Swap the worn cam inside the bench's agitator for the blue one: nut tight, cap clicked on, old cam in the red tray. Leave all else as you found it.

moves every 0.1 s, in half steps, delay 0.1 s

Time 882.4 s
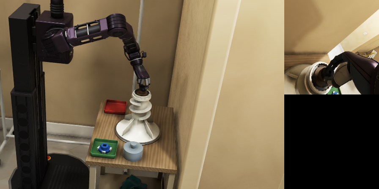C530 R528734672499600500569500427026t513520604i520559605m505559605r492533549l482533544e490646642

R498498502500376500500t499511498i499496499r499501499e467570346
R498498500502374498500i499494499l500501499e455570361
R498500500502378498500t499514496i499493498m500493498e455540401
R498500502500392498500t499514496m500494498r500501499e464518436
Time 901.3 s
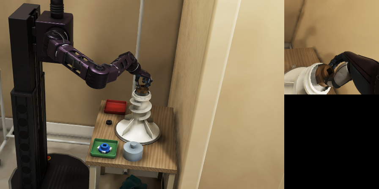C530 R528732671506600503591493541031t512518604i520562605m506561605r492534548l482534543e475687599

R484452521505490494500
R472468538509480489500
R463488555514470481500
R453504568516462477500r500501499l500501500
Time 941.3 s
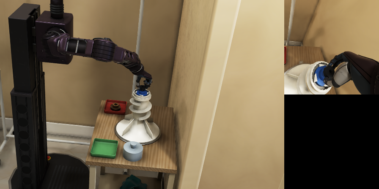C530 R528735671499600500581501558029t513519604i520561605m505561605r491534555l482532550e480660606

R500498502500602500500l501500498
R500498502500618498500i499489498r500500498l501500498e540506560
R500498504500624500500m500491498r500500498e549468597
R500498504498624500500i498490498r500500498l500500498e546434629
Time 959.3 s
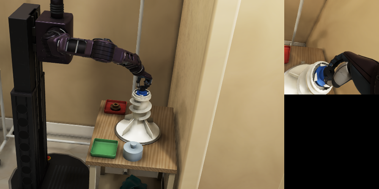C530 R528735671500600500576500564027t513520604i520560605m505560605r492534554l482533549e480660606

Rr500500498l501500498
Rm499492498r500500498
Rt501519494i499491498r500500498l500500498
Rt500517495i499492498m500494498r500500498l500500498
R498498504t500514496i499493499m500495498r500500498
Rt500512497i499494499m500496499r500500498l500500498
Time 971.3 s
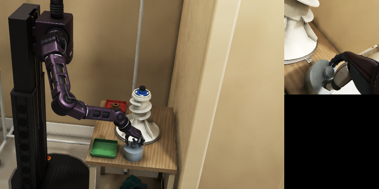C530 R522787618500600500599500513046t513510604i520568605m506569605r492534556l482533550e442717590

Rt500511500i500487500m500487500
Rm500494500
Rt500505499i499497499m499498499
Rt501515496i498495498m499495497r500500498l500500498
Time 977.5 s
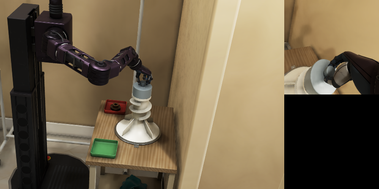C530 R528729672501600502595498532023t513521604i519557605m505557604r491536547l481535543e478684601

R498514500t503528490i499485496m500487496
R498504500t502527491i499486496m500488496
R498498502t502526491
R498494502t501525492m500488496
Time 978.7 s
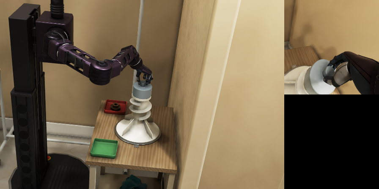C530 R528728671499600501595500532025t514520605i521558606m504557605r491536547l481535543e478683601

Rt500490499i500510500m500511500r500500501l500500501
Rt499479499i499521499m500522500r500499504l501497503
Rt499473498i499524499m501528500r500499503l500499503
Rt499480498r500499505l501499505
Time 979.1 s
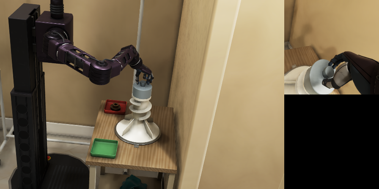C530 R528728671499600501595500532047t514509605i521569606m504569606r491535549l482534544e478683601

Rr500499504
Ri500504499r500499504l501499503
Rt500499500r500500502l500499502
Rl500500501
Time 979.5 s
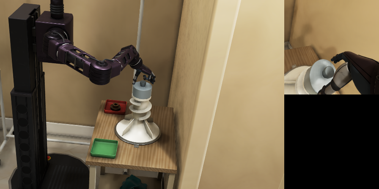C530 R528728671499600501595500532080t513489603i520588604m505590605r491534554l482533549e478683601

Ri500501500r500500501l500500501
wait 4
R500500502
hold
hold
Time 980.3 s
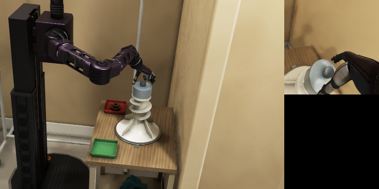C530 R528728671499600501595500532080t513489603i520589604m505590605r491534555l482533550e478683601

R498492504
R498480504
R496464500500500498500
R493450491501500494500
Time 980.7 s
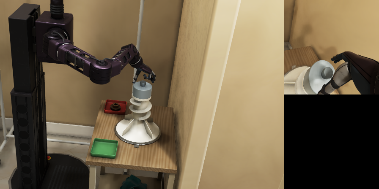C530 R528725671499600501595500532080t513489603i520589604m505590605r491534555l482533550e478682601

R486442477503500488500
R476440459506500480500
R467444445509502473500
R462448432509502467500
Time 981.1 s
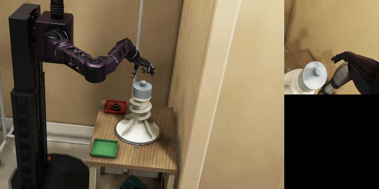C530 R525714665510599504594489531080t513489603i520589604m505590605r491534555l482533550e473678596

R463452430509502465500
R462454432509502467500
R469464447509502473500
R479474464506500480500
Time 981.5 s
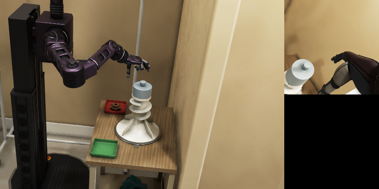C530 R519704651534594511589465528080t513489603i520589604m505590605r491534555l482533550e453678582

R490486481503500488500
hold
hold
hold
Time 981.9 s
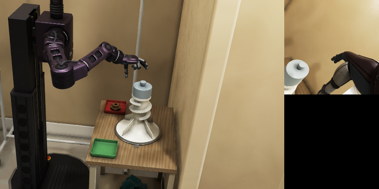C530 R517701647541590513586457527080t513489603i520589604m505590605r491534555l482533550e443678578

R500500502
hold
hold
hold
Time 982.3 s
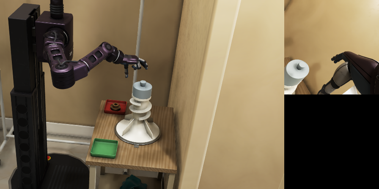C530 R517701647540591513586458527080t513489603i520589604m505590605r491534555l482533550e443678578

hold
hold
hold
hold
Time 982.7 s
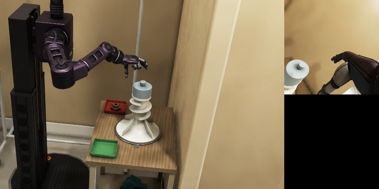C530 R517701647540591513586458527080t513489603i520589604m505590605r491534555l482533550e443678578

done
